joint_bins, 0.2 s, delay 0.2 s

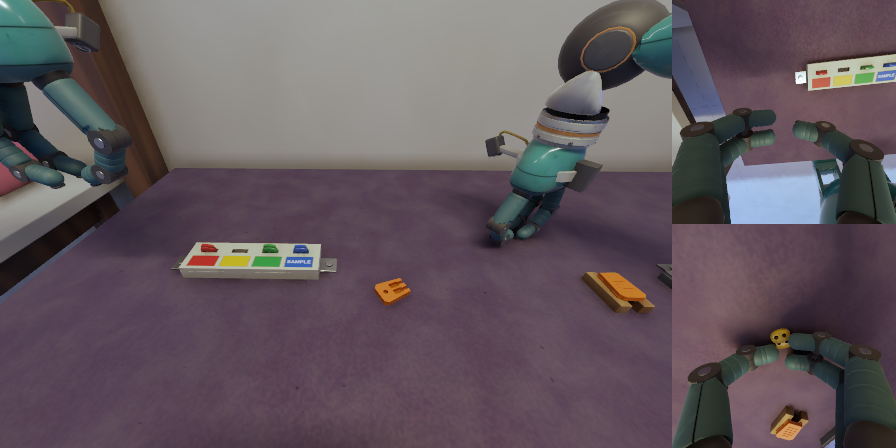R joints 70 59 -72 91 -102 74 -72, 496 -260 2, 3 -2 -100, 50 -86 3, 7, tips 0 -14 130, 12 13 131, -12 8 130. L joints 76 71 -64 115 -91 87 -40, 415 240 132, -1 0 -100, -18 -98 0, 16, tips 0 17 130, 12 -16 130, -12 -16 130. Torso joints 475. Base. Head 0 36. Camera 195 0 243, 81 0 -59, 0 -100 0

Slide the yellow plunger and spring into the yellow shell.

128 128 128 128 128 128 128 24 128 126 128 128 131 128 128 131 128 128 128 128 128 128 128 128 33 128 128 128 128 128 128 128 128 128 128 128 128 128 128 128
